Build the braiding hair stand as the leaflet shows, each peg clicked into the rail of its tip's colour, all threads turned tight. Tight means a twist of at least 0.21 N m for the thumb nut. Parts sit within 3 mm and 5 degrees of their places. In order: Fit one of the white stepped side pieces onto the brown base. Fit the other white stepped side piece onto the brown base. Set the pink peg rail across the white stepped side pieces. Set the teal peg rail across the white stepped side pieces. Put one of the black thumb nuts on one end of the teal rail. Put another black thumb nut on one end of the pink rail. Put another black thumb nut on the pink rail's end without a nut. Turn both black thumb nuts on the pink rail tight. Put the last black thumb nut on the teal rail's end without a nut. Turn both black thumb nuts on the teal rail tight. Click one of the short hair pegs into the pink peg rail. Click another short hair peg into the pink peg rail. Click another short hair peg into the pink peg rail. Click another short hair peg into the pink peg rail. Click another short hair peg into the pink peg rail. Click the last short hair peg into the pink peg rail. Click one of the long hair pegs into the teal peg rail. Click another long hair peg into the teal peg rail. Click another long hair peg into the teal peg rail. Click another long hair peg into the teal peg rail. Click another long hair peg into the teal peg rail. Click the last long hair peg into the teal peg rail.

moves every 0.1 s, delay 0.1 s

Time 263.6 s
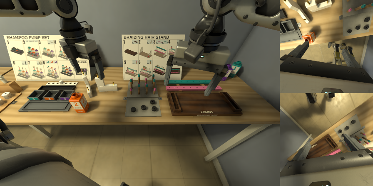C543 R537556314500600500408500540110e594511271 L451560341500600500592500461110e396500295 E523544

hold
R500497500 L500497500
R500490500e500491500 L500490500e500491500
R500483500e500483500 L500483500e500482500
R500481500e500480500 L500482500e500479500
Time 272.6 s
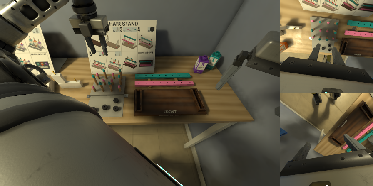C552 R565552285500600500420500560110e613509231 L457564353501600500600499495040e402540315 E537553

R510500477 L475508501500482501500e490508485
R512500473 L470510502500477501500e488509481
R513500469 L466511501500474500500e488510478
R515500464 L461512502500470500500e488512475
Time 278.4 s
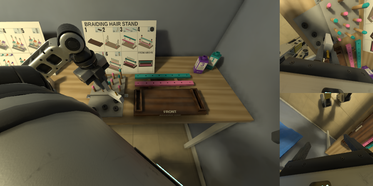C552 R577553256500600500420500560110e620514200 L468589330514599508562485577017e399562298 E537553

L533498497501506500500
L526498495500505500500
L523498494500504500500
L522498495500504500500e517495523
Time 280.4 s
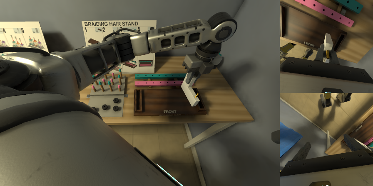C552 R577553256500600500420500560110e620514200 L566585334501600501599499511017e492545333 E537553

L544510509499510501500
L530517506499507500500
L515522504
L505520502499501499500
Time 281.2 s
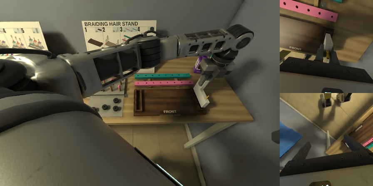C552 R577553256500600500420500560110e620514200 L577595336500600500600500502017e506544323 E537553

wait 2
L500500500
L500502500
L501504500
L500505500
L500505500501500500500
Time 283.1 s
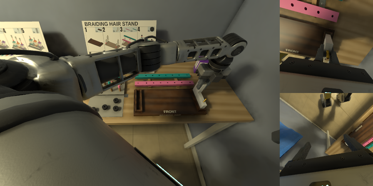C552 R577553256500600500420500560110e620514200 L577601336500600500600500502039e506547322 E537553

hold
hold
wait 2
L500497500
L500486500
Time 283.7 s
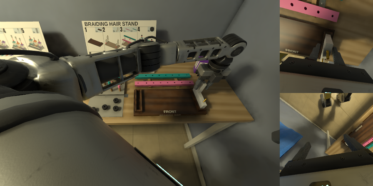C552 R577553256500600500420500560110e620514200 L577601336500600501600500502040e506547322 E537553

L499472500
L495460500
L488456501e489480514
L473467503500498500500e474491521
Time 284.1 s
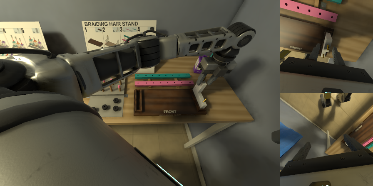C552 R577553256500600500420500560110e620514200 L575588336500600501600500502040e503541326 E537553

L458482505500497500500e461504525
L449494507500497500500e452506526
L445500506499497500500e446499525
L443503506499497501500e443494521
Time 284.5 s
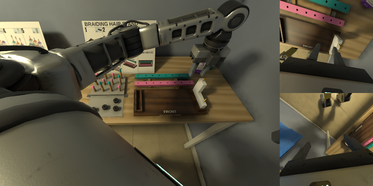C552 R577553256500600500420500560110e620514200 L557580339501600501600499506040e483541337 E537553

L443502506499496501500e443496515
L444502506499496500500e444500509
L444503505499497500500e444502504
L443503506499497501500
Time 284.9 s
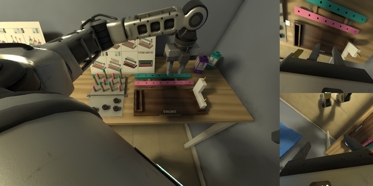C552 R577553256500600500420500560110e620514200 L530581341501600501599499511040e459541342 E537553

L443503506500497501500
L444502506500496501500
L444501506499496501500
L444501506499497500500
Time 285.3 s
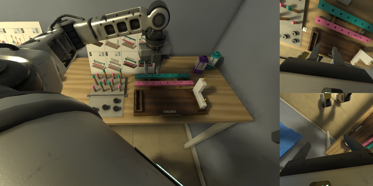C552 R577553256500600500420500560110e620514200 L509582344500600501599500516040e435539338 E537553

L444502506500497500500
L445502506500497501500
L445501506500497501500
L445501506500497500500
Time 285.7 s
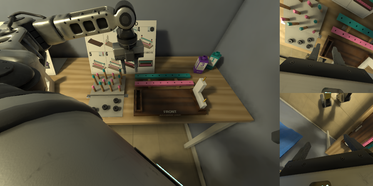C552 R577553256500600500420500560110e620514200 L485583346500600501598500521040e412534327 E537553

L444501506500496500500
L444501506500496500500
L444501507499497501500
L444502507499497501500
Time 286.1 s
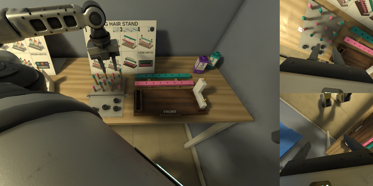C552 R577553256500600500420500560110e620514200 L461583349500600501597499526040e397523310 E537553

L444502506500496500500
L444501506500496500500e484484465
L444501506500497500500e488488469
L445501506500497501500e491489473
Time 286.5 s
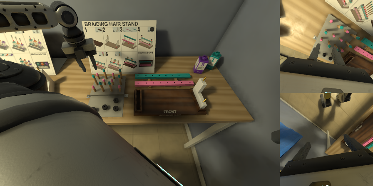C552 R577553256500600500420500560110e620514200 L436583352501600500595499531040e390516295 E537553

L445501506500497501500e494492479
L444501506500497500500
L444501506500497500500
L444501506500496501500
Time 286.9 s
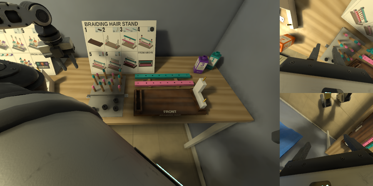C552 R577553256500600500420500560110e620514200 L412584354501600500594499535040e388513287 E537553

L445502506500496501500
L445502506500497500500
L445501506500497500500
L446501506500497501500
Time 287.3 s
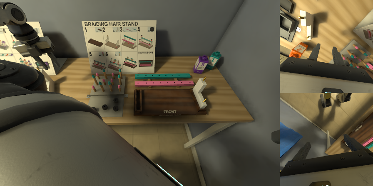C552 R577553256500600500420500560110e620514200 L385585357501600500591499541040e388513287 E537553

L449501506500497501500
L461503504
L476504503
L489503502500499501500
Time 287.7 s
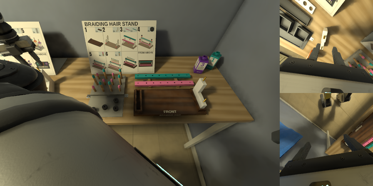C552 R577553256500600500420500560110e620514200 L369586359501600500590500543040e388516291 E537553

hold
hold
hold
hold
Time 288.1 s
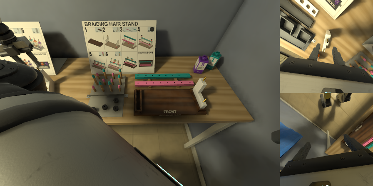C552 R577553256500600500420500560110e620514200 L367586359500600500590500544040e389517292 E537553

L501512501
L501524501
L501533501
L500534501
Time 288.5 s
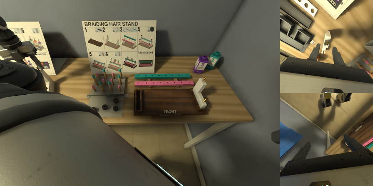C552 R577553256500600500420500560110e620514200 L368595359500600499590500544040e389519294 E537553

L500531500501500500500
L500525500
L500514500
L500504500500500500460
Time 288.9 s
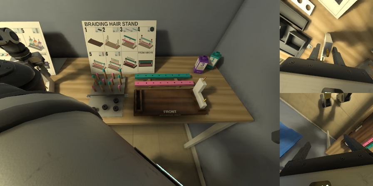C552 R577553256500600500420500560110e620514200 L368606360500600500590500544040e390522297 E537553

L500500500
hold
hold
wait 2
L501486500
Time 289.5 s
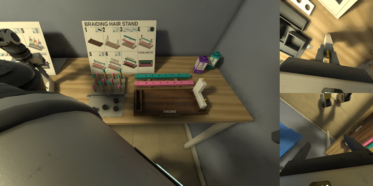C552 R577553256500600500420500560110e620514200 L368605360500600500590500544017e390522297 E537553

L503470499
L510457497500501500500e494490482
L520453496500502500500
L533458494500503500500
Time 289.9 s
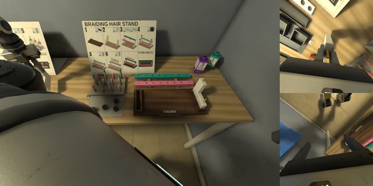C552 R577553256500600500420500560110e620514200 L372590359500600501591500542017e388517290 E537553

L543469492500504500500
L551482491500505499500
L555492490499505499500
L556497489499505499500
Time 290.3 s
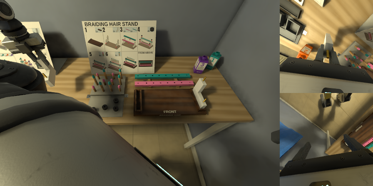C552 R577553256500600500420500560110e620514201 L393580355500600501593500536017e387512284 E537553

L557499489500506499500
L557499489500506499500
L557499490500505500500
L557499490499505500500e502506515
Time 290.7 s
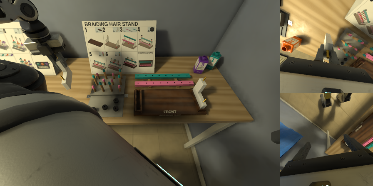C552 R577553256500600500420500560110e620514201 L417580350499600501596500529017e388511285 E537553

L557499490499505499500e503510519
L556499490500506499500
L556499489500506499500
L557499489500505499500
